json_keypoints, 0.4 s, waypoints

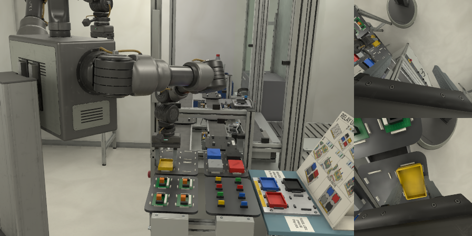R 448 -38 32, 0 0 -100, -70 71 0, 55. L 375 292 437, 0 0 -100, 0 100 0, 110. Base. Camera -469 -1084 598, 66 71 -26, 74 -68 2
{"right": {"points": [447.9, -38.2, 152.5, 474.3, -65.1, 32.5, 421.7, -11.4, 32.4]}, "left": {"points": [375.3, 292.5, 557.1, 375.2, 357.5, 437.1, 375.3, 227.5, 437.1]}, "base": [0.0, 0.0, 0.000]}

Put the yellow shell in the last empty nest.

{"right": {"points": [456.2, -63.5, 195.2, 478.9, -87.2, 75.3, 433.4, -40.1, 75.2]}, "left": {"points": [375.4, 292.5, 557.0, 375.4, 357.5, 437.0, 375.5, 227.5, 437.0]}}
